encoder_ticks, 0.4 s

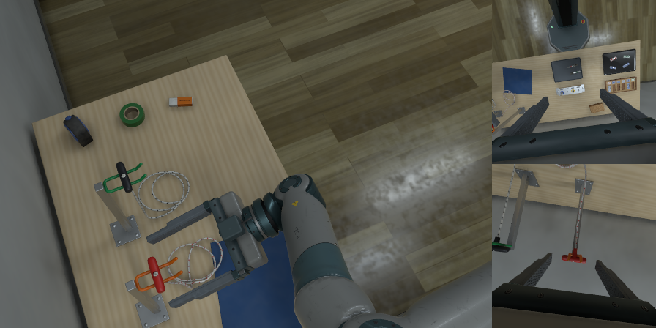R joints 112 -8 122 124 151 94 51, 669 -480 1066, 96 0 -30, 0 100 0, 109. L joints 127 14 -92 88 -54 98 -104, 523 -6 1247, 0 0 -100, 0 100 0, 128. Torso joints 676. Camera 612 -237 1911, -16 -40 -90, -92 39 -1
3325,1954,3434,3461,3771,3121,2630,109,3492,2203,998,3046,1429,3159,863,128,676

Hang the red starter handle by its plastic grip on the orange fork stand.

3384,1983,3388,3573,3678,3210,2572,126,3491,2203,997,3047,1429,3158,863,128,677
